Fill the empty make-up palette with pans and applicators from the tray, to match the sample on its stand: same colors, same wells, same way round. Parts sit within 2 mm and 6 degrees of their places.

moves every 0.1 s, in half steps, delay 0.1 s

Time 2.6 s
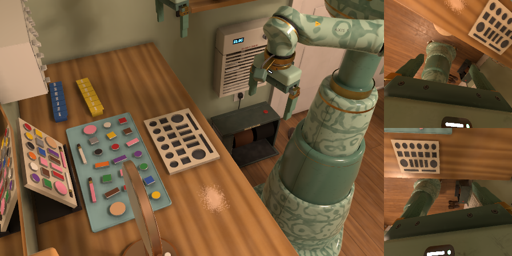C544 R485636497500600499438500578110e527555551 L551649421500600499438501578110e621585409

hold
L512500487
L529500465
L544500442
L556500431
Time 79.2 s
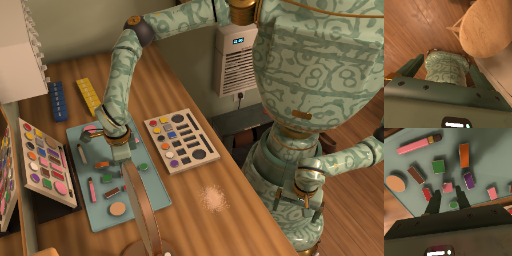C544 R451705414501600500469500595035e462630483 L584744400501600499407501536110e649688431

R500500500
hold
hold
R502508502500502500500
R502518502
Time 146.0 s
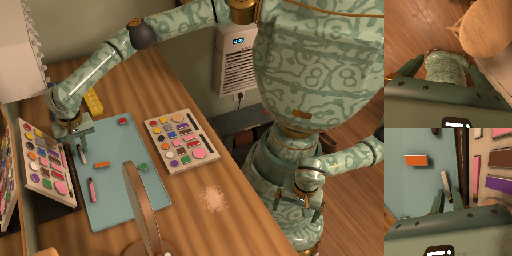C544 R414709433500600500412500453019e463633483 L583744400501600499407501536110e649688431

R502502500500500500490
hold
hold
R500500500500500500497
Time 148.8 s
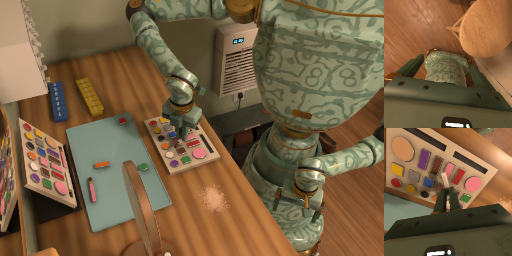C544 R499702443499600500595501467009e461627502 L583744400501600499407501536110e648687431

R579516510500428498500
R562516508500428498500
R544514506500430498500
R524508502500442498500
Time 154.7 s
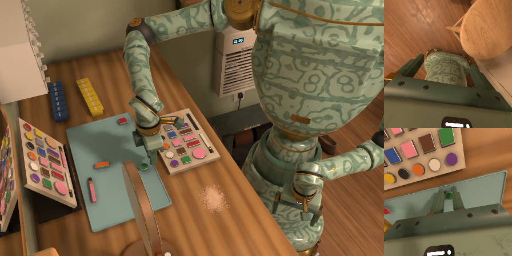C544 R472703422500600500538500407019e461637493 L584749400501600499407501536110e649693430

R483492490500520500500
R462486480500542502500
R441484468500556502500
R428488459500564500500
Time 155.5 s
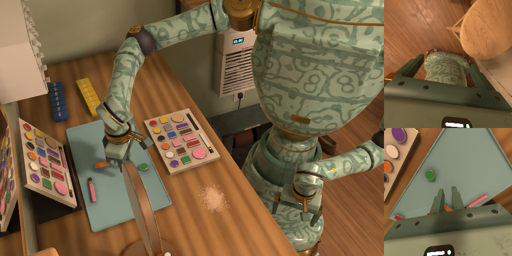C544 R449701409501600501469501405019e463640478 L584749400501600499407501536110e649693430

R424510458498568504500
R430514461500568504500
R447514471500568502500
R464514480500568502500
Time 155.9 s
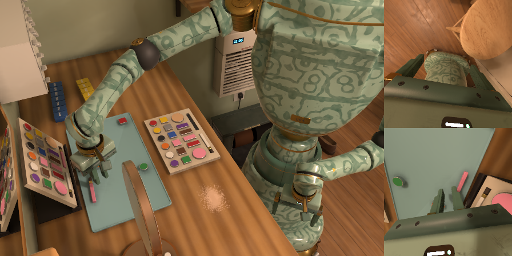C544 R434704401501600501427501432019e468640462 L584749400501600499407501536110e649693430

R479510490500556504500
R490504495500542504500
R496500498500524502500
R500500498498510502500
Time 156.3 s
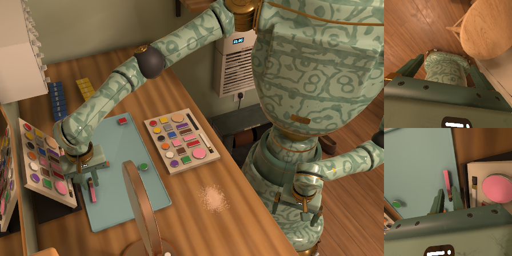C544 R430705399500600501407501464019e470640457 L584749400501600499407501536110e649693430

hold
R500498502500500500500
hold
hold
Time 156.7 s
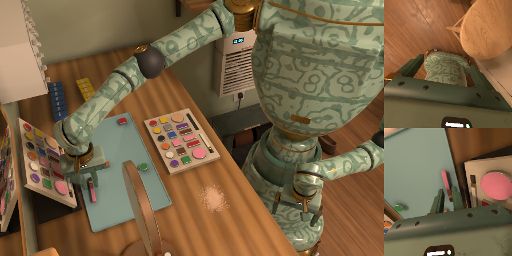C544 R430705398500600500406500466019e470640458 L584749400501600499407501536110e649693430

R500508500
R498516502
R500518502
R500514502
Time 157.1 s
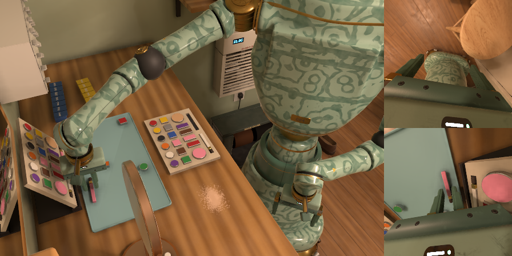C544 R430708398500600500406500466019e471641457 L584749400501600499407501536110e649693430

hold
R500502500
hold
R502500500500500500489
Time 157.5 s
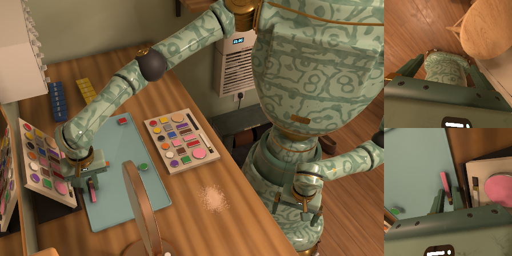C544 R430709398500600500406500466019e471641456 L584749400501600499407501536110e649693430

hold
R500500502
hold
R500492500500500500497
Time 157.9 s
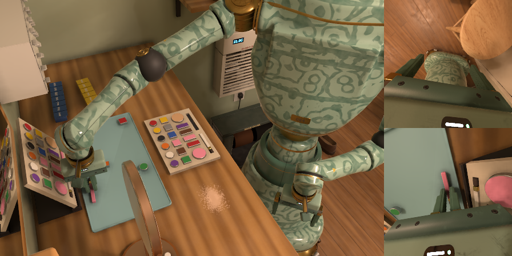C544 R430709399500600500406500466009e471641456 L584749400501600499407501536110e649693430

R502480500
R509474509
R524478524
R540484542
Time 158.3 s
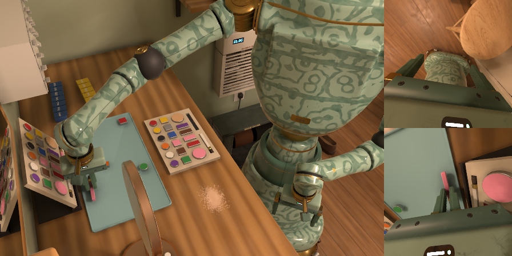C544 R431706400500600500406500466009e468641463 L584749400501600499407501536110e649693430

R557486558500498500500e464490601
R570488567
R575492572
R573494572500498496500
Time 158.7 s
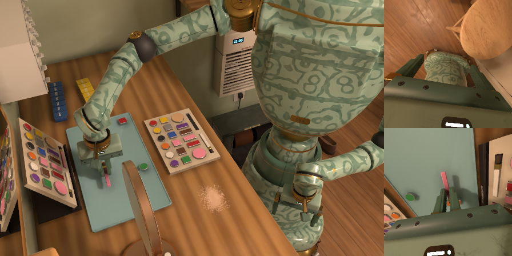C544 R443703412499600500406498465009e462638484 L584749400501600499407501536110e649693430

R573498572
R571500569502498498500
R566502565502498498500
R555504554
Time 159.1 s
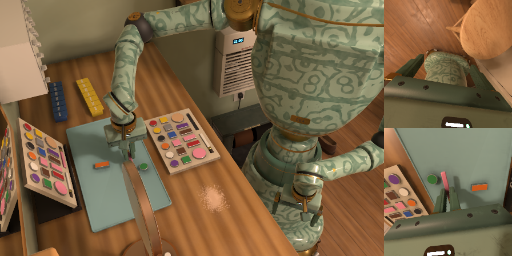C544 R458703427499600500407499464009e460631499 L584749400501600499407501536110e649693430

R542506540500498496500
R527506527
R513504513
hold
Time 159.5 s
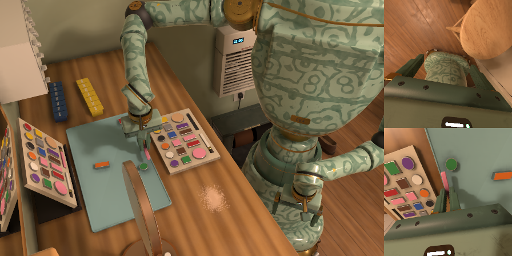C544 R466704434500600500407500463009e460629504 L584749400501600499407501536110e649693430

hold
hold
R502492500e500496500 L500494500e500494500
R502478500e504488502 L500480500e500478502
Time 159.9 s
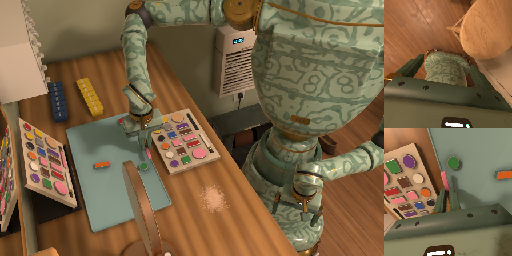C544 R466703434500600500407500463009e460628504 L584748400501600499407501536110e649693430

R502462500e506476505 L500462500e500462502
R500452502e505470507 L500452500e500454502
R500454502500500502500e506470505 L500454500e500454502
R500462500e506474503 L500462502e500456502
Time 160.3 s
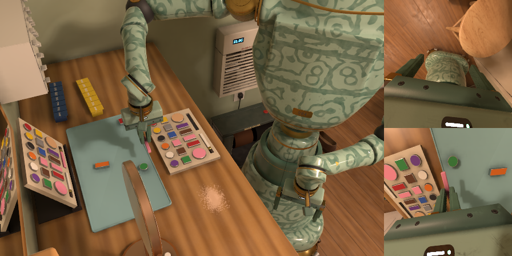C544 R466694435500600500407500463009e462622505 L584739400501600499407501536110e648684431

R500478500e504484500 L500476502e500466502
L500492502
hold
hold
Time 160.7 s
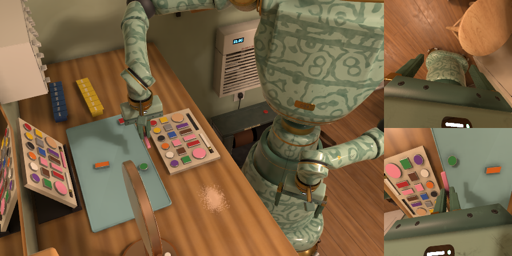C544 R466692435500600500407500463009e462620505 L583737400501600499407501536110e648680431

hold
L502498500
R509500507
R524502522
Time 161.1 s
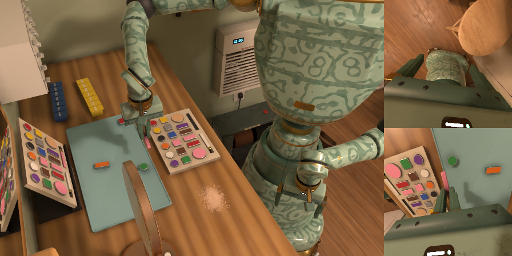C544 R466692435500600500407500463009e462620506 L584736400501600499407501536110e648680431

R542504542500498500500
R559508558
R570514567
R571518569500498498500
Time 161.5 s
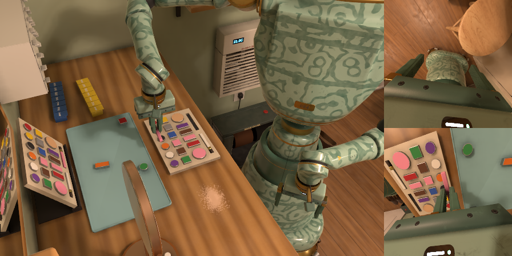C544 R478694446499600499408499462009e463614513 L584736400501600499407501536110e648680431

R571522571
R571524569
R570526567502498500500
R562530562
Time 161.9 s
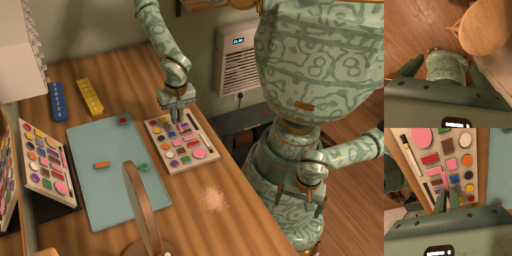C544 R493699461499600500408499460009e463609517 L584736400501600499407501536110e648680431

R553530552500498498500
R538526538
R524520524500498500500
R513512511
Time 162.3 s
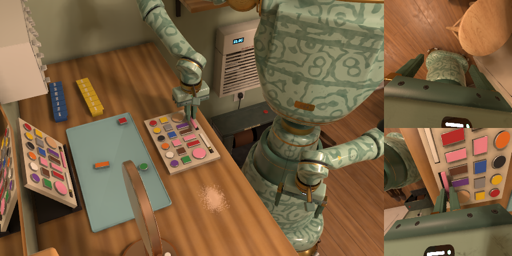C544 R501705470500600500409500459009e464611518 L584736400501600499407501536110e648680431

hold
R500500502
R500500502
hold
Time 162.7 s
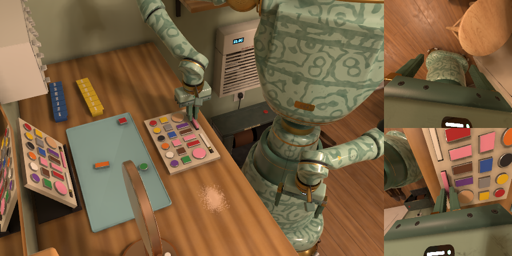C544 R502706470500600500409500459009e464612518 L584736400501600499407501536110e648680431

hold
R500504500
R500508500
R500510502
R502510502
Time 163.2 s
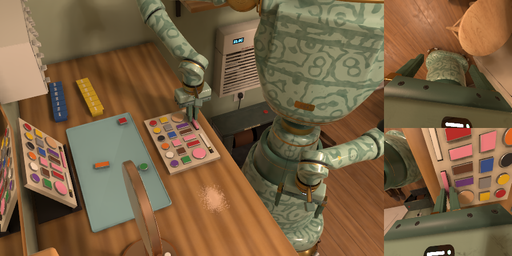C544 R502707470500600500409500459009e464613518 L584736400501600499407501536110e648680431

R502508500
R500508500
R500506500
hold
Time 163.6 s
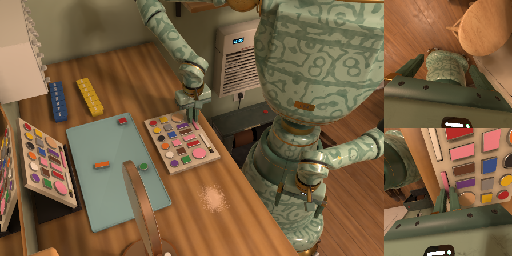C544 R502709470500600500409500459009e464614518 L584736400501600499407501536110e648680431

R500502500
hold
hold
R500500500
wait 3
R500500500500500500503
hold
R500496500
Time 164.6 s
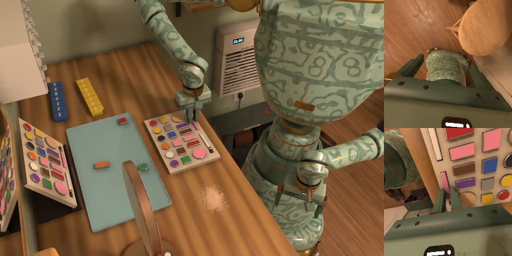C544 R502709470500600500409500459012e464614518 L584736400501600499407501536110e648680431

R500484500
R498472500
R496462498
R490452495
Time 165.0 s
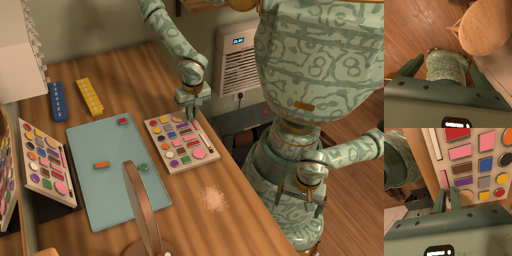C544 R501704470500600500409500459012e464610518 L584736400501600499407501536110e648680431

R483454492
R486474495
R496492498
hold
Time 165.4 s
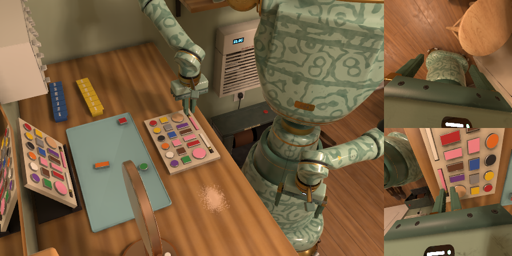C544 R499698469500600500409500459012e464604520 L584736400501600499407501536110e648680431

hold
R483494492500500500538
R461488484
R444478476
R435468471
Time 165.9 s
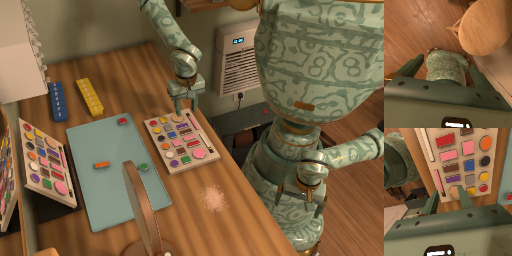C544 R494696467500600500409500459050e464601520 L584736400501600499407501536110e648680431

R429456469
R431452471
R438454474500500500500
R452460479
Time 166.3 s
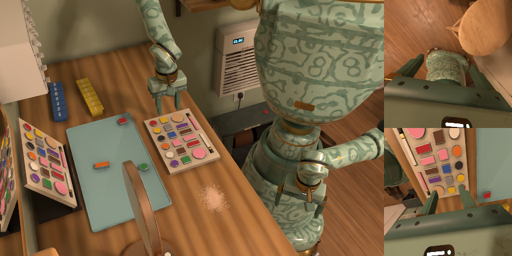C544 R479687460500600500409500459050e465595522 L584736400501600499407501536110e648680431

R469472487500500500500
R484484494
R494494497
hold
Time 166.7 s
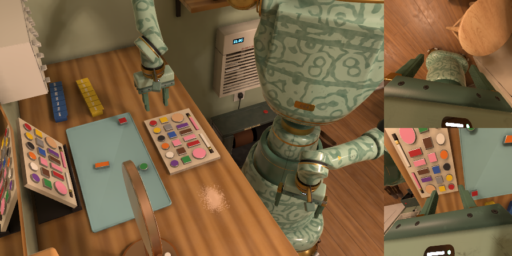C544 R473682458500600500409500459050e465594522 L584736400501600499407501536110e648680431

hold
hold
hold
hold
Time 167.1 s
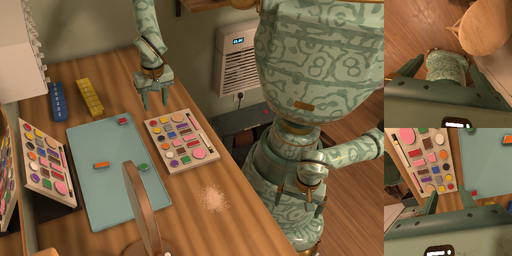C544 R473682458500600500409500459050e465594522 L584736400501600499407501536110e648680431

hold
hold
hold
hold
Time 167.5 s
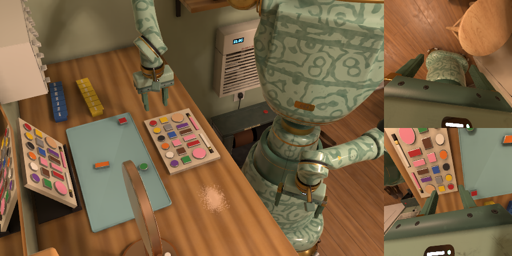C544 R473682458500600500409500459050e465594522 L584736400501600499407501536110e648680431

done
